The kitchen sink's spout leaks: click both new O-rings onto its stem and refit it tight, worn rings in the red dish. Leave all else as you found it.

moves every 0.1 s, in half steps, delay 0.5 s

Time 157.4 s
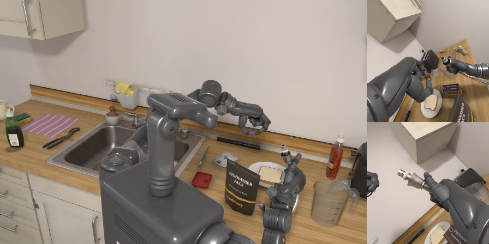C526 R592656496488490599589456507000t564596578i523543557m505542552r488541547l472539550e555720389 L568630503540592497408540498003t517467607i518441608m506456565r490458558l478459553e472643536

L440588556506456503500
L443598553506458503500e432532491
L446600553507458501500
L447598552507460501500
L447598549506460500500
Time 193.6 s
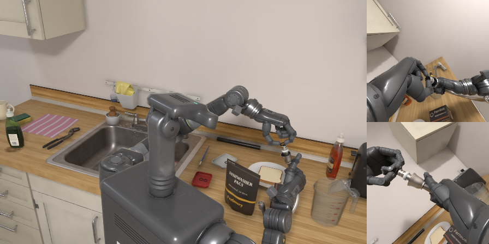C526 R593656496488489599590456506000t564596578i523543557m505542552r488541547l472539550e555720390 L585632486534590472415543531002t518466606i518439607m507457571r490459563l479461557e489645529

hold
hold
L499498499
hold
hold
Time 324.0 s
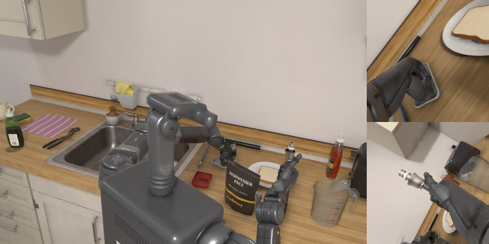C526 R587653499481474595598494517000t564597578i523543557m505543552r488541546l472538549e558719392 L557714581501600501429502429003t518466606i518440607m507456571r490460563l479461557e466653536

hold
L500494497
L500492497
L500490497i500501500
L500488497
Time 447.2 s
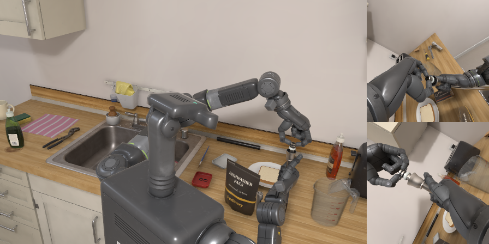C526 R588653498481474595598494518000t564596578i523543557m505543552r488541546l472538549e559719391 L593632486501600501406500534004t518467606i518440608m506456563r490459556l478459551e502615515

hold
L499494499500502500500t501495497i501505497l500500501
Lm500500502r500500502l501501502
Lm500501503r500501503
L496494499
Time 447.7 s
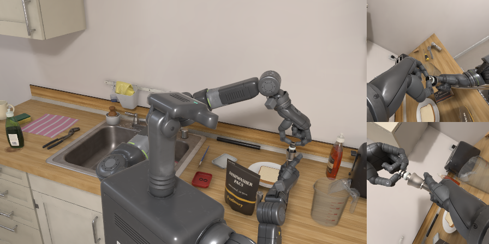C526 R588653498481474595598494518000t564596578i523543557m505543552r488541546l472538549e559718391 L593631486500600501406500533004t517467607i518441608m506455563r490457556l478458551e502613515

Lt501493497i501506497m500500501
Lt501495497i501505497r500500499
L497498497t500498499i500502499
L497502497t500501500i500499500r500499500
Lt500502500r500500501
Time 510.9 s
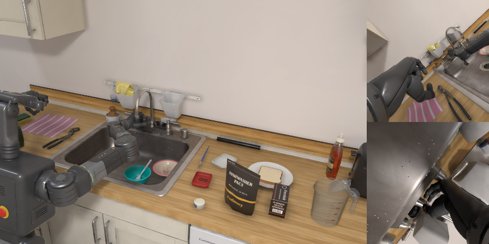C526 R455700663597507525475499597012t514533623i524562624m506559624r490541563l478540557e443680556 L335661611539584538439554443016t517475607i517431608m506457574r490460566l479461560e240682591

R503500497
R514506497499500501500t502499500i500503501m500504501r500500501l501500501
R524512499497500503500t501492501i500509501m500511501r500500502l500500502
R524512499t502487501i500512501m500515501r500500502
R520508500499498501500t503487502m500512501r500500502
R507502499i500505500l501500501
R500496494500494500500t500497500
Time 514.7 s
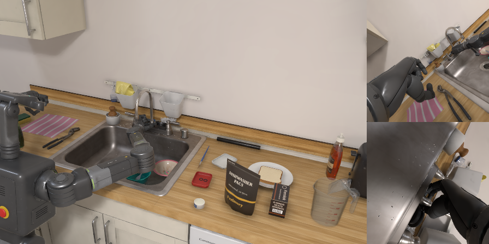C526 R459702663571508570430500571021t517529624i528566625m509563625r490541561l479540555e462681538 L335661611539584537439554443016t517475607i517431608m506457574r490460566l479461560e240682591

R496508499497520500500
R496508499497520500500
R496508499497520500500
R494508497497520500500t508552467i492472488m496477488r499501500l500501499
R496508496497514500500
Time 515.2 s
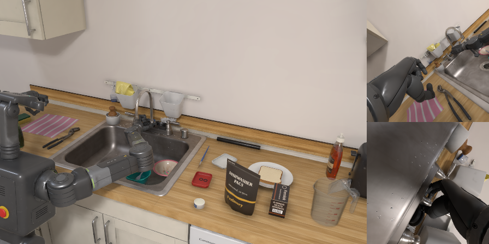C526 R459702663576508564436499576021t517529624i528566625m509563624r490542557l479540552e461681540 L335661611539584537439554443016t517475607i517431608m506457574r490460566l479461560e240682591

hold
Rt509553466
hold
R496508496497504500500
R496508496497508500500e487496513
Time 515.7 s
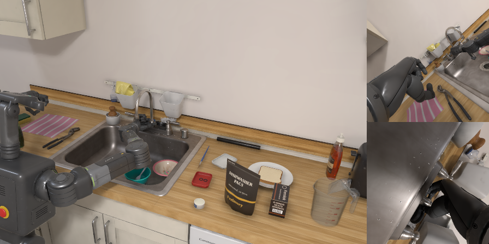C526 R459702663586508551449499586020t516528625i527565625m508562624r490542556l478541551e456681545 L335661611539584537439554443016t517475607i517431608m506457574r490460566l479461560e240682591

R496508496497514500500
R494508497499516499500
R494508497497518500500
R496506496497518500500t510554465m496478489
R497508497499518501500
R499508499499516501500
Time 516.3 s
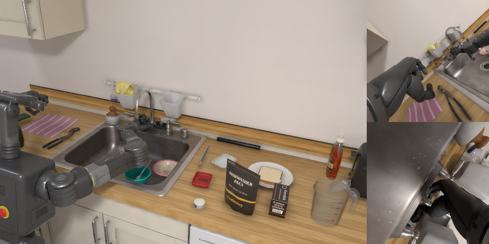C526 R459702663587508548452499588021t516528625i527565625m509562624r490543556l478542551e455680546 L335661611539584538439554443016t517475607i517431608m506457574r490460566l479461560e240682591

R499508499499516501500
R500508497497518500500
R500510497497518500500
R499510496
Rt511554465m495479490
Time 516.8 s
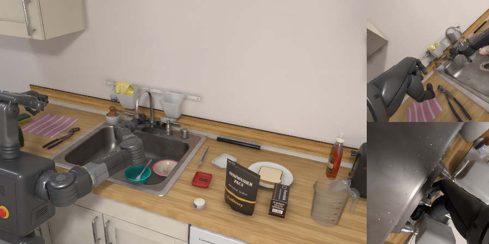C526 R459702663593508536464499593021t516528625i527565625m510562624r490543556l478542551e450680551 L335661611539584537439554443016t517475607i517431608m506457574r490460566l479461560e240682591

hold
R500498497500500500500
R500496497i493472488m503481491
hold
Ri493470486m502484492
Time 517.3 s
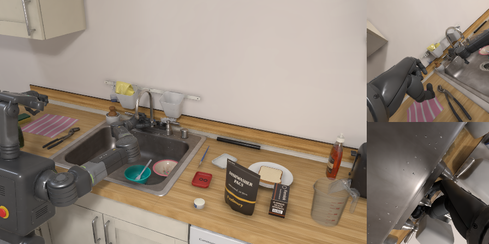C526 R459702663596508526474499596021t516527625i527564624m510562623r490543556l478542551e445681555 L335661611539584537439554443016t517475607i517431608m506457574r490460566l479461560e240682591

Rt504549468
hold
Rt504547471i496473488
R487514501t502523491i498487496m502493497
R482524501497498503500t501500500i498500500m501500500
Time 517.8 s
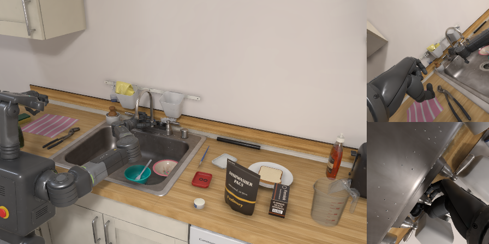C526 R460700663596507526474499597016t522532623i525565625m507559623r490543556l478542551e445681554 L335661611540584538439555443016t517475607i517431608m506457574r490460566l479461560e240682591

R480526500494496503500t501499500i498501500m500502500
R483524500496494504500t501499499i500501499m500501499
Rt502502499i500501500m500499499
R493504496499496501500t503503499i499504500m500501499
R494504494499484501500t501496499i500511500m501509500r500499502l500498504
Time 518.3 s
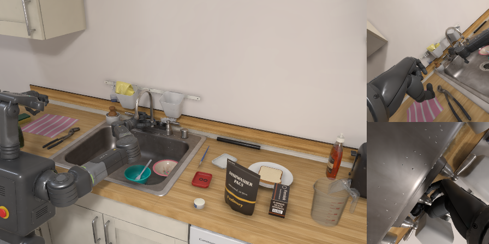C526 R460700663597507525475499597016t520531624i527565625m503558623r490543556l478542551e445681555 L335661611539584537439554443016t517475607i517431608m506457574r490460566l479461560e240682591

R497502494500468500500t499494500i500513500m501513500r500498506l500499503
R500502492500454500500t497495500i500512500m503509501r500499504l501498506
R506502489500448500500t497498501m503503501l501500503
R507500487500448500500t498501500r500500502l500500503
R506500489500452500500i501501500l500500502
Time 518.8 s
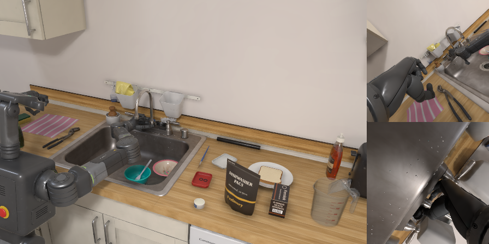C526 R458703663596509527473500596028t518523624i523569625m503564624r490543556l478542551e445682554 L335661611539584537439554443016t517475607i517431608m506457574r490460566l479461560e240682591

R503500492499468501500i502499500r500500502
R501500496i502498500r500500502
R499500499500496500500i502497500r500500502l501500501
Ri502497500r500500502
Ri501497500
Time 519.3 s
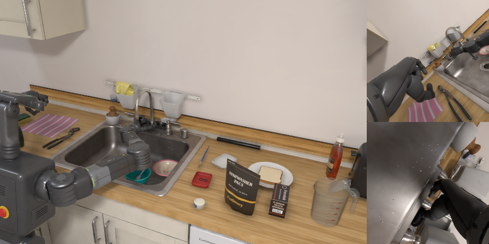C526 R458704663579509561439500579046t516518625i523583625m506575625r490541561l478540557e459682542 L335661611540584537439554443016t517475607i517431608m506457574r490460566l479461560e240682591

Ri501497500r500499501l500499501
R504498496i501497500e499492501
R509492494501502499500i501497500e501490499
R510490493i501497500
hold
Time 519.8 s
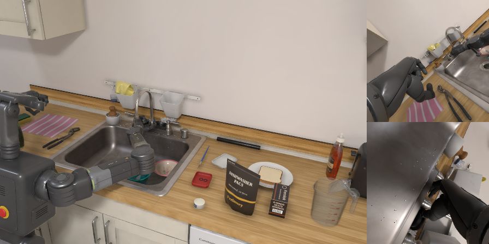C526 R458704663569510572428500569044t516519624i524581625m507575625r490541565l479540559e463683537 L335661611539584537439554443016t517475607i517431608m506457574r490460566l479461560e240682591

Ri499500500
Ri499500500
Ri499499500m500499500
R500498500t499504500i500495500m500495500
R499496501m500495500
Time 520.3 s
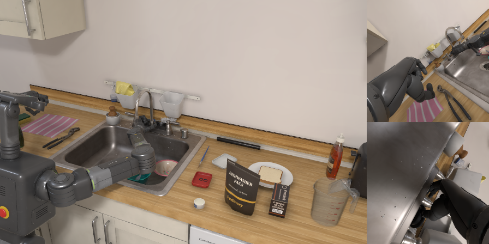C526 R459703662570509571428500570042t516519624i525577625m507575625r490540566l478539560e463682537 L335661611539584537439554443016t517475607i517431608m506457574r490460566l479461560e240683591

Rt500504500i500495500m500495500
Rt500503500i500495500m500495500
R501498499t500503500i500495500m500495500
R501498499500502500500t500503500i500495500m500495500
Rt500504500i500495500m500495500
Rt500503499i500498499m500498499
Rt502525492i498488497m499489495r500500498l501501498
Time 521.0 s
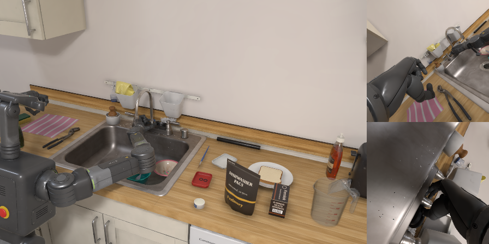C526 R459702662570509571428500570034t515523624i524573625m506570625r490540566l478539560e463681537 L335661611539584537439554443016t517475607i517431608m506457574r490460566l479461560e240682591

R501498499500502500500t506543479i497479492m499480489r500500497
R500500497t508551470i496473488m498474485r500500497l501500497
Rt508549471i496472488r500500497l501500497
Rt508549471i498471488m497473485r500500497
R496502496500502500500t508548471r500500497l500500498
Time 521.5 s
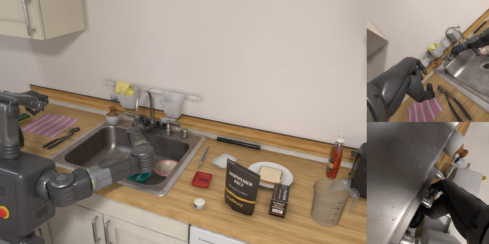C526 R459702663570509571429500571026t515525624i524567626m507564626r490540566l478539560e463681537 L335661611539584537439554443016t517475607i517431608m506457574r490460566l479461560e240682591

Rr500501497l500500498
hold
R493510496499504501500m499475486r500501497l500501498
R493510496497512500500
R492510497497516500500
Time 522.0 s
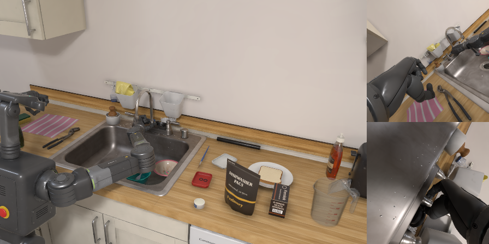C526 R460702663571509570430500571020t514530623i518566625m506564625r490540562l479539556e462681538 L335661611539584537439554443016t517475607i517431608m506457574r490460566l479461560e240682591

R494510497497518500500t506549470r500501499l500501499
R494510497497520500500
R493510496496520499500m498477487r500501499l500501499
R493510496496520499500
R493510496497520500500
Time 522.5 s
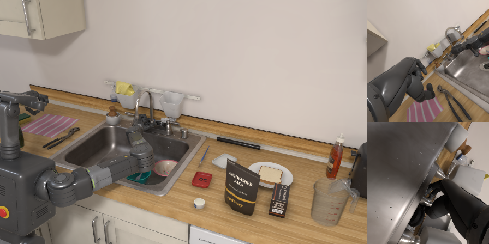C526 R460701663575508566434499575019t516529624i529565625m507561624r490541557l478540553e461681539 L335661611539584537439554443016t517475607i517431608m506457574r490460566l479461560e240682591

R493510496497522500500
R492508494497522500500
R490508493497516500500t508550469i490472487m499478488r499501500
Ri491475489m499477487
R485508493
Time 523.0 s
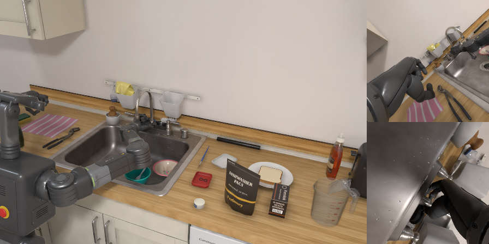C526 R460702663584508553447499585019t515528624i529564625m506561624r490542556l478542551e457681544 L335661611539584537439554443016t517475607i517431608m506457574r490460566l479461560e240682591

Rt508546471i492474489
Rt507544475i492475490m498478488
R483506494t502521492i496489497m499490495
R482504493t500499500i501500500m500499500
R482504493497498500500i500501500m500501500
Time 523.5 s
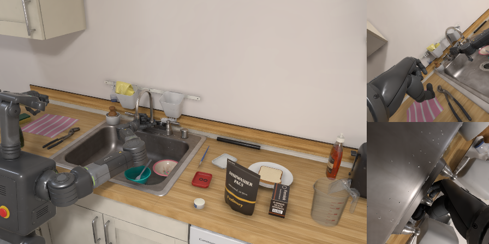C526 R461702663591508541459498591016t515532623i528565625m507561624r490543556l478542551e452681548 L335661611539584537439554443016t517475607i517431608m506457574r490460566l479461560e240682591

R483502494497496500500t500499499i501500499m500501499
Rt500500499i500500499m500501499
R493500496499496501500t501499499i500502499m500501499
Rt501493500i498508500m500508500r500498503l501498502
R500500497500496500500t501486501i496515500m500516500r501497504l500499503
R499500496500494500500t501487501i496517500r500500505l501498506
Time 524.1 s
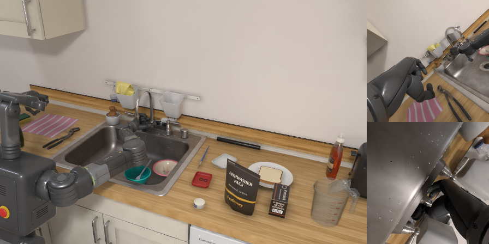C526 R460702663591508540460499591021t515530623i529568626m506563625r489543556l478542551e452681549 L335661611539584537439554443016t517475607i517431608m506457574r490460566l479461560e240682591

R497498491500490500500t500493501i496508500m500507500r500500503
R489494486500486500500i498498500r500500502l500500503e517488480
R479494479500486500500r500500502l500500502
R468492470500488500500t500501500i500496500r500500502
R459496461500492500500r500500502
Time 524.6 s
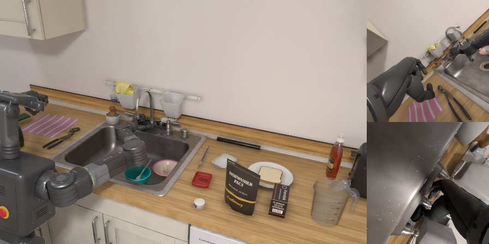C526 R458702663590509543457500590034t515523623i528574625m507570625r490541558l478540552e453681548 L335661611539584538439554443016t517475607i517431608m506457574r490460566l479461560e240682591

R451490450r500500502l501500501
R446490439
R441488431e511488486
R441490431r500499501e507486490
R441486431500500500500e506488492
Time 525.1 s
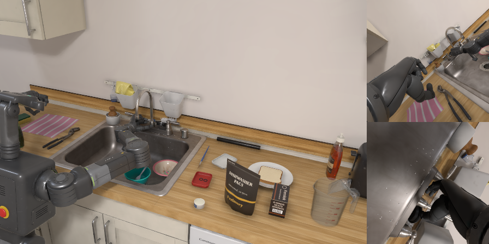C526 R454702659584509553447500585053t515513624i524581625m507580625r490541563l478539558e458679543 L335661611539584537439554443016t517475607i517431608m506457574r490460566l479461560e240682591

R441482431499498501500e504490493
R444476431496496504500e504482490
R446466433494494508500e502474490
R447458434493494510500e503470489
R447460434493494510500e504472490
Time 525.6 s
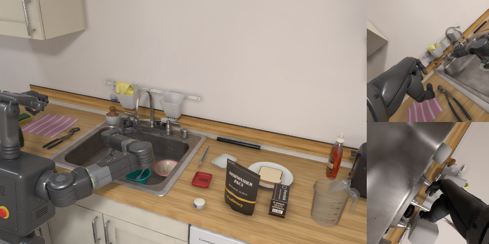C526 R439700644583509554445500584052t515513624i524581625m507580625r490541565l479539559e461677539 L335661611539584537439554443016t517475607i517431608m506457574r490460566l479461560e240682591

R457466444494494508500e501476493
R468474459496494507500e501480493
R483484477
R494494489
hold
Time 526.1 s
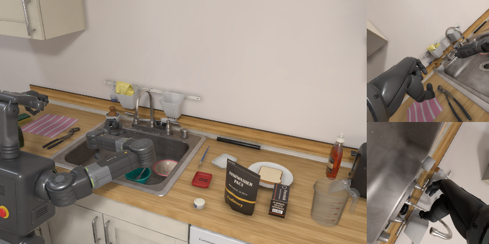C526 R424693627580515558442500581052t515513624i524581625m507580625r490540566l479539559e463672535 L335661611540584537439554443016t517475607i517431608m506457574r490460566l479461560e240682591

hold
hold
hold
hold
hold
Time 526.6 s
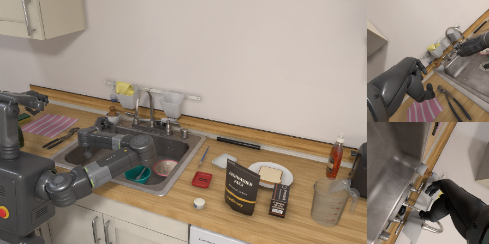C526 R417688618577521560438500579052t515513624i524581625m507580625r490540566l479539559e463668534 L335661611539584537439554443016t517475607i517431608m506457574r490460566l479461560e240682591

hold
hold
hold
hold
hold
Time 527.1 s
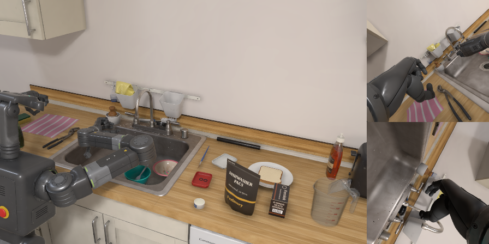C526 R417688618577521560439500579052t515513624i524581625m507580625r490540566l479539559e463668534 L335661611539584537439554443016t517475607i517431608m506457574r490460566l479461560e240682591

hold
hold
hold
hold
hold
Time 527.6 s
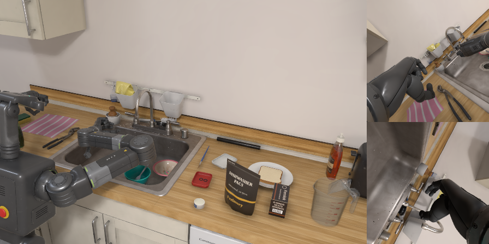C526 R417688618577521560439500579052t515513624i524581625m507580625r490540566l479539559e463668534 L335661611539584537439554443016t517475607i517431608m506457574r490460566l479461560e240682591

done
